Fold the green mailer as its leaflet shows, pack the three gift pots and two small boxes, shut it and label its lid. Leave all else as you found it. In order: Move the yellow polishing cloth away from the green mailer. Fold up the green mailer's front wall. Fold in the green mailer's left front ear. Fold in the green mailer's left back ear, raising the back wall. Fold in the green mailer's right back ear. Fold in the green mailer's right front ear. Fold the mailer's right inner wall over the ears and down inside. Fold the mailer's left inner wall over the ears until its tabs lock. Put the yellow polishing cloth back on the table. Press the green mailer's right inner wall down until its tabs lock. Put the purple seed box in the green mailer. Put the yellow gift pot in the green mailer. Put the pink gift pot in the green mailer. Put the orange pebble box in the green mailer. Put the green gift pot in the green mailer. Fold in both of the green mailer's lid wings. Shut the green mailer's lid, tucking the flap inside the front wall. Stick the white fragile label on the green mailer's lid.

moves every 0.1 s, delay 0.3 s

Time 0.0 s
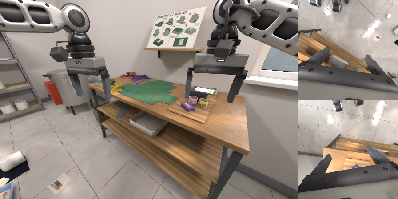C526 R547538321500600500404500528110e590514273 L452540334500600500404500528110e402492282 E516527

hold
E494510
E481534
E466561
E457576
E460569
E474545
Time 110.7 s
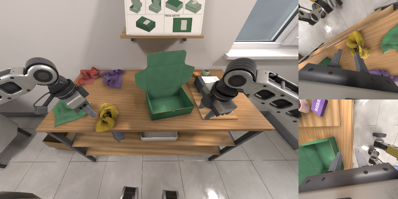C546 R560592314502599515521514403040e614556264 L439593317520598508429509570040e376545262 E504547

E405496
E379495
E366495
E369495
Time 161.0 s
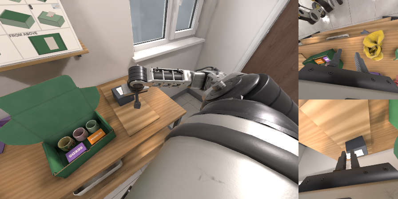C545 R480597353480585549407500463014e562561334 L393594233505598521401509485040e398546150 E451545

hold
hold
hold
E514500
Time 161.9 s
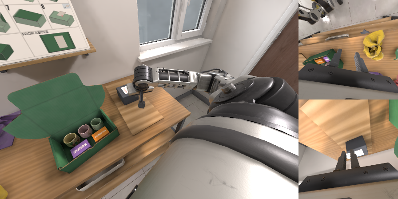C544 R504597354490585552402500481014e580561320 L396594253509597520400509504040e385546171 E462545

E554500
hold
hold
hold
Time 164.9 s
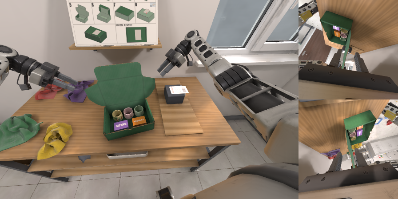C544 R516575373431568475525490404040e567550317 L417575346572568512475510596040e399546272 E483545

R491509497 L509509503499501500500
R482518494499501500500 L519518507
R478523493 L524523507
R480520493500500500460 L522520505500500500460
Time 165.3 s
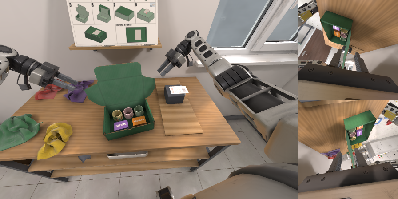C544 R515576372431568475525490404040e567551317 L418576347572568512475510596040e400546272 E483545

R488512494 L514512502
R496505498
L500501500
hold
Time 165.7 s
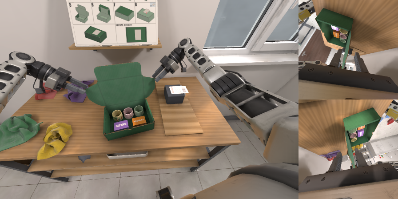C544 R507584370431568474525489404016e565557315 L426584349573568511476511596011e403551273 E483545

hold
R500501499500501500500 L500501500500499500500
R501501496502506500500 L501501496501494501500
R502500491503511500500 L503501492503489502500e475520469
R503500487504514500500 L504501488504486502500e472521462
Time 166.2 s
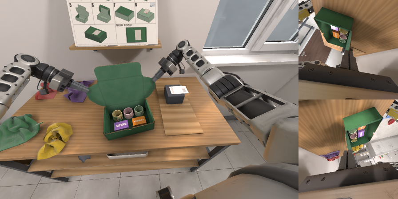C544 R507584370431568475525489404002e566557315 L427584349573568511475511596002e402552273 E483545

R503501485506516501500e539520475 L505502485505484502500
R503502483507519501500 L507503483507481502500
R503502480507521502500 L508503481508479502500
R502504479508523503500 L509506480509477501500
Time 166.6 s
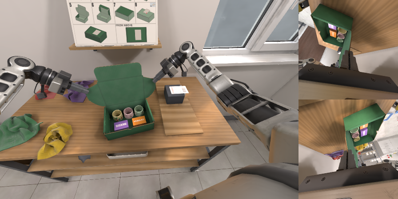C544 R508584366428569491508495400002e579566306 L428584345568569526460505591002e391560258 E483545

R501507477510525504500 L511508479510475501500
R501508475511527505500 L512510478512474500500
R498509477508527506500 L514510480511474499500
R496508481505526507500 L515510484508474497500e512527476
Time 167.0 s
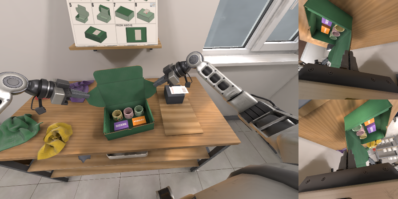C544 R508585357427564524476508403002e595572291 L431584338553564556432492573002e383566237 E483545

R493507483504527508500 L516509488507474495500e532547484
R491507484503529509500 L517509491507472494500e551560488
R490508485503530511500 L518509492507470492500
R488507487502531512500 L518509494507469491500
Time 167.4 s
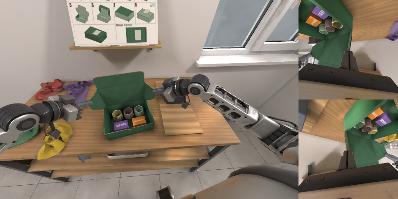C544 R507587348438552558440516422002e597583276 L436587330527552581410484540002e388578224 E483545

R487507488501531512500 L518509496507470490500
R488509488503526512500 L517511495508475491500
R491512488507520511500 L514514493510481494500
R498514490511512509500e487503458 L508516491513489498500e528507474
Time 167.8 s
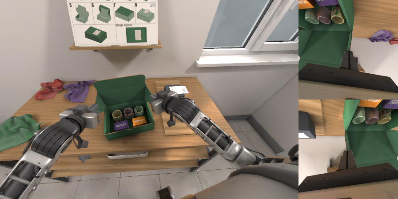C544 R503590342467540586408506462003e572602257 L443589327488539591401495489002e417600221 E483545

R502516490515505506500e509497468 L505518489515496502500e511501467
R504518490517501505500e520494478 L503520489516500505500e504498466
R505519491517499504500e520494486 L502521490516501505500e503497472
R504519492516498503500e516495493 L501521491516501505500e500497481
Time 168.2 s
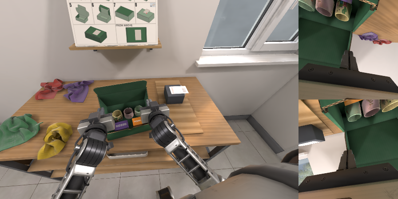C544 R500594337480524595402498480002e565604239 L447593324472523593404503471002e431604210 E483545

R503518493515499503500 L500520492514501505500e496498490
R501512496510499502500 L500515495509501503500e495499497
R501505499 L500508498503501501500e499499499
R500501500 Le501500499
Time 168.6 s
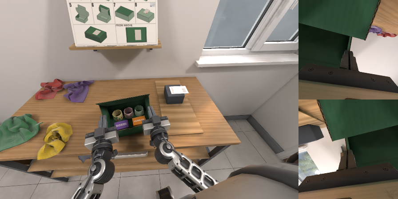C544 R502602333477497597403499477002e572602236 L448601320473496596404502473002e430603202 E483545

hold
R500500500499500500516
hold
hold
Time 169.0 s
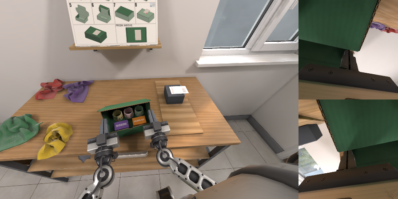C544 R502604332477490597403499476002e573602237 L448603319475490596403501475002e430603202 E483545

hold
R500500500499500500500
R503501497491501498500e501498493
R506502492482501495500e504496489
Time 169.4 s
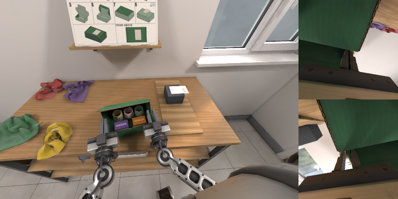C544 R502604332476491597403499476018e573602237 L448603319475490596403501475002e430603202 E483545

R506502488477499493500e506496491
R507501486473499492505e506499502
R506501484469500492500e500503513
R507502484468498491497
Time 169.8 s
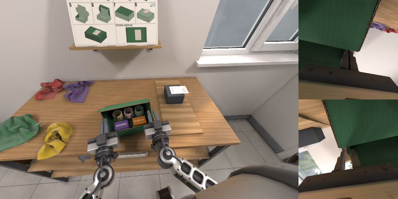C544 R504604330477509597403499477018e575601233 L448604319475490596403501475002e430603202 E483545

R515500497475490492500
R526497511483483495500
R530493520488480496520
R521485524490477494500
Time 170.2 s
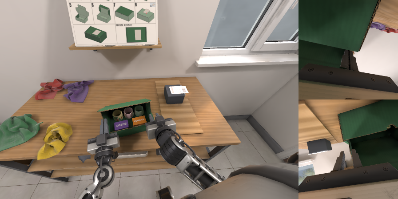C544 R509604324476554581404500471020e577601242 L449603319475490596403501475002e430603202 E483545

R511478527491474492500
R504473526492471491500
R499468523493467490500
R491461515496464491520
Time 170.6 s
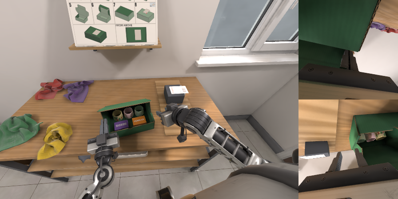C544 R517600333460566563416501445040e597588264 L448603319475490596403501475002e430603202 E483545

R480455503500462493500e484477548
R469456493503463495500
R459462489503466496500
R451474488503472497500
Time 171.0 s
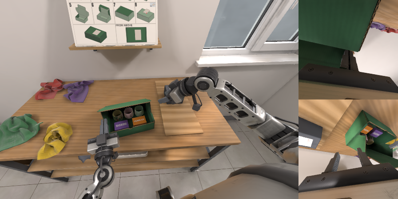C544 R516585341446577534453506412060e598573287 L448603319475490596403501475002e430603202 E483545

R443488487502480498500
R438497486502485499500
R436499486502487499500
R438500486502488499500
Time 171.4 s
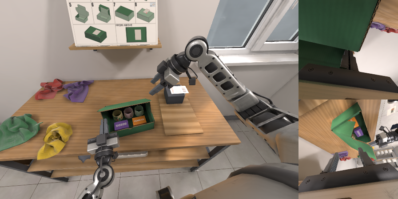C544 R498571337440579510497511401060e579569304 L448603319475490596403501475002e430603202 E483545

R440502485502488499500
R455508483501491499500
R479517481
R497524482501499501500
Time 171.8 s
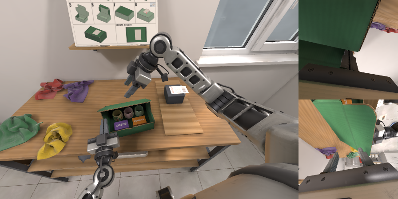C544 R471571331441581500518513402060e557567311 L448603319475490596403501475002e430603202 E483545

R504527484
R503529489504500501500
R502532496510500502500
R499532506516500504500
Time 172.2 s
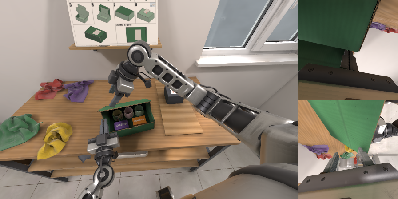C544 R463579322441581498524515404060e555572309 L448604319475490596403501475002e430603202 E483545

R496529518520501505500
R496521520517501504500
R498511512509500502500
R502502504501501499500 L501499499
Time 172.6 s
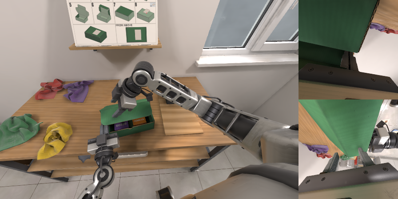C544 R462589322438578510524531408061e561578303 L448604319475491596403501475002e430603202 E483545

R504494492493501498500
R504486487489501497500
R503482488487501496500
R502485493490500497500 L501500499501501499516
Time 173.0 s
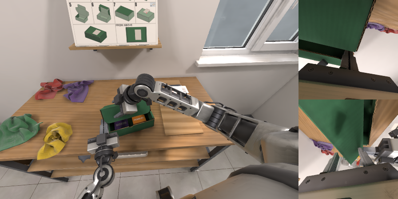C545 R462592324437576515523536410060e562579302 L448604319474492596403500474002e431603201 E483545

R501492497495500499500
hold
L500500500500500500500
L500501498494500499500
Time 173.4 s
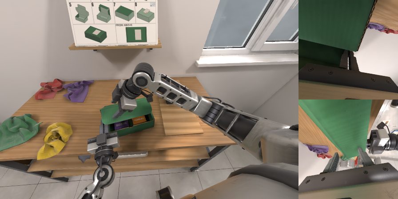C544 R463586320440580504524523406060e559576305 L448604319475491596403501475018e430603201 E483545

L502501493484500496500e509498488
L505501488477501494500e504498490
L505501486474501494505e496499499
L504502484470501493500e494502511
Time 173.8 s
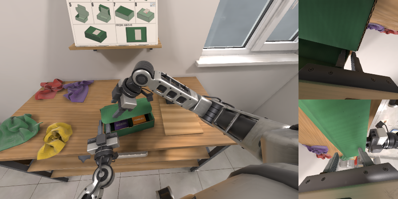C545 R463586320440580504524523406060e559576305 L449604317474502597403501474018e432602199 E483545

L504502482467501491497e497504521
L493504485473508489500e479497515
L476505491485515487500e449484499
L465505495492517486500e428470491
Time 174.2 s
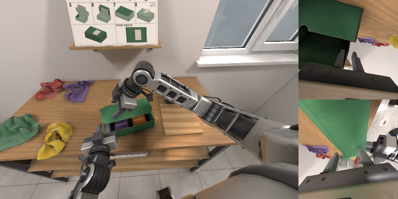C544 R463586320440580504524523406060e559576305 L450604311477539589403500475023e430603202 E483545

L467505510493515482500e428464505
L471505526492511479500e442467522
L472505538491508476492e460474535
L474505546490507474500e475482544
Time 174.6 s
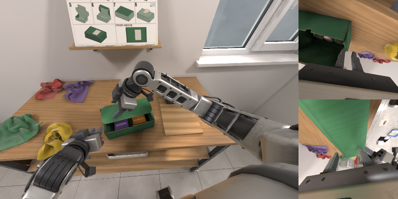C544 R464586320440580504524523406060e559576305 L440606308504560580401514494020e405592203 E483545

L479505552488505474500e491490556
L488506555485503476500
L497507553484502480500
L502507548485501483488
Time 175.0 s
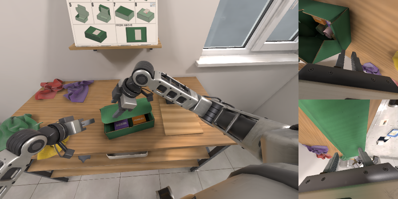C544 R463586320440580504524523406060e559576305 L428608326534563569412547501020e394584222 E483545

L503507543486501485500
L511509536489501489500
L524512528493501493500
L533516519
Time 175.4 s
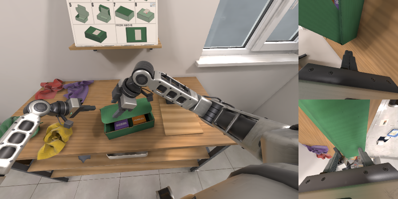C544 R463586320440580504524523406060e559576305 L427611350557564552431571488000e401580249 E483545

L535516513
L532513507
L528510501
L519506499
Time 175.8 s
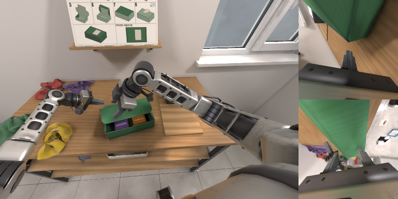C544 R463586320440580504524523406060e559576305 L437616358562563547435575484000e411579261 E483545

L509503499
L502501499
hold
hold
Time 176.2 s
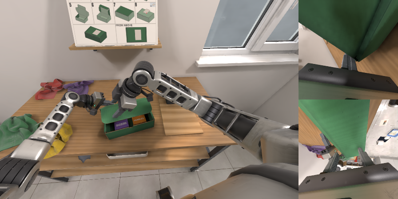C544 R463586320440580504524523406060e559576305 L447620359561564547435574484000e414581261 E483545

R499510501503498501500 L497500499500498500500
R499520503506497502500 L495500498500496500500
R498524507510498503500 L496500498
R497523512512499503500
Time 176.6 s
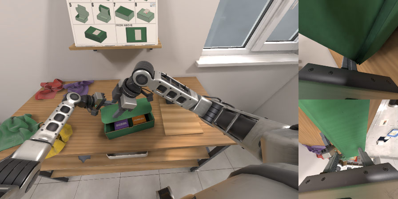C544 R463588320439579505525524406060e560577305 L447620359561564548435574484000e414582260 E483545

R497523512508500502500
R497523510501500500500
R499525504492500497497e494506496
R500525499485500495509
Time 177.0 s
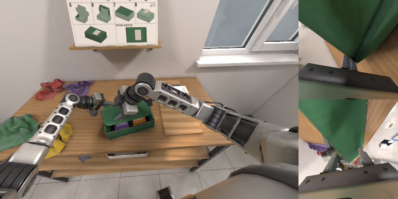C544 R462596324436576513526537411061e563581301 L446619358559564550435574482000e413582259 E483545

R502522495481500494500 L500501500
R502515492479500493508
R503511491478500492500
R502508494478500493500
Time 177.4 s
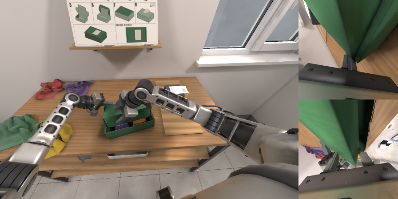C544 R462606324439580500527521406063e560582300 L446619358559564549435574482000e413582259 E483545

R501506495479500493500
R500505496481500494500
R500503497488500496500
R500502498495500498500
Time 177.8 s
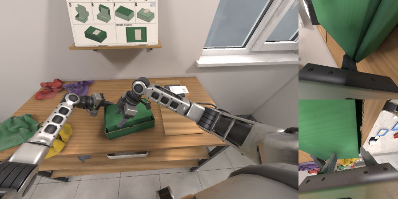C545 R463609322446581478528493404071e554580302 L446619358559564549435574482000e413582259 E483545

hold
hold
hold
R505485503498506500500 L487488499500499500500
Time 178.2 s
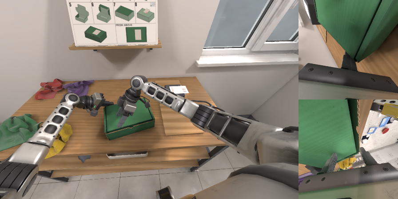C544 R463610321450580467527478406071e551579303 L446619358559564549435574482000e413582259 E483545

R513472508496514501460 L474476496500498500500
R526478518495528502460 L467468493500498500500
R538494525492539503500 L471467488500500501500
R545502529491545506500 L481469482503509505500
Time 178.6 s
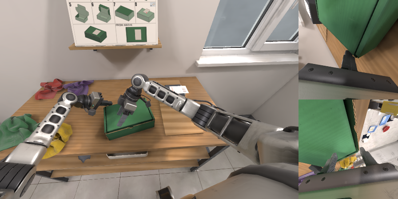C544 R467603324445578472513475404053e555579303 L439613357558564550436574481000e410581258 E483545

R546503530491545508500 L493474476506519510516
R547502529491544510500 L505484475507525514500
R548502528491544511500 L513493477508528515500
R549502526491544514500e533511454 L516498478508529516500
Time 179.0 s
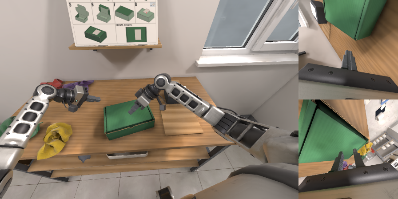C544 R483603334431572500462463415030e576584292 L432602350560566546429570493002e401577254 E483545

R549502524492543516500e523513450 L516498478508529516500
R551503522492542518500e514514447 L516498479508529516500
R552503521493542519500e502517446 L516498479508529516500
R554503520494542521500e488520444 L515498480509529515500
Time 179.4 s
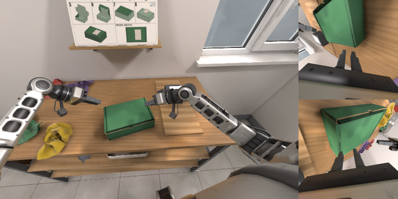C544 R505604345429560538429443458030e591589273 L438599340559575530420550533016e399574254 E483545

R557503518496541522500e474522445 L515498480509528515500
R560503517498540523500 L515498480508528516500
R562504516501540525500 L514498480508528516500
R564503514504540526500 L514498480508529516500
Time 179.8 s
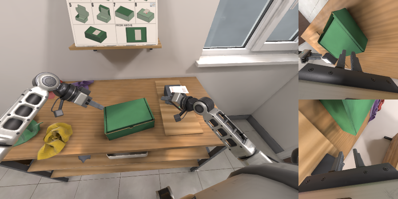C544 R528605353447545572440420506030e587597250 L444599332550585517434525570016e398572255 E483545

R562505512506537525500 L513497482508527515500
R548512517506529520500 L509498489505517509500
R531517524505519514500
R513513518502510508500
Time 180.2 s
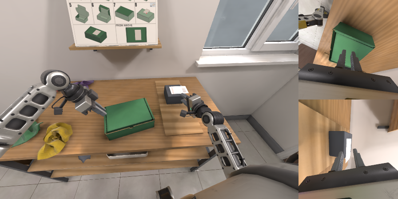C544 R556606359482527595482404524030e566603236 L450598323534593511465502594016e397569258 E483545

R502505507
R498501501
hold
hold
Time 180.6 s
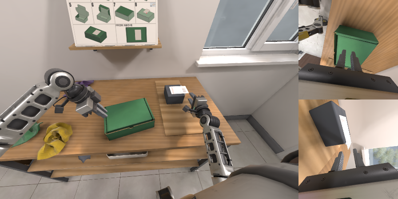C545 R564610365497521598500402521030e557605240 L451597322533594510470500595016e397569258 E483545

hold
hold
R499500501
hold
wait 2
